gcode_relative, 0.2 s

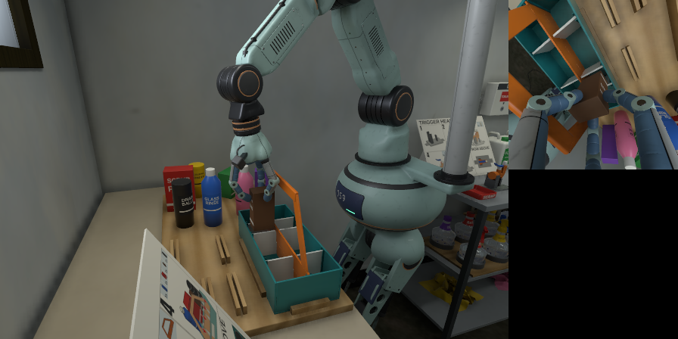R 434 144 180, -16 0 -99, 48 -87 -8, 36, tips 0 -27 146, 21 12 146, -23 13 146. Base. Camera 616 726 455, -27 -90 -33, -96 29 0

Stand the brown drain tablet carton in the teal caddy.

G91 G1 X0.7 Y0.1 Z-24.8 A0.0 B0.0 C0.0 S21.2
